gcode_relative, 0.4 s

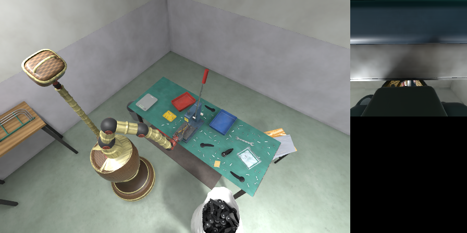R 735 -86 807, 94 35 -3, -35 94 -3, 3. Base. Camera 228 -802 2293, 26 49 -83, 86 -52 -4

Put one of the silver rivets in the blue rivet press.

G91 G1 X0.8 Y-3.0 Z0.6 A0.0 B0.0 C0.0 S0.0
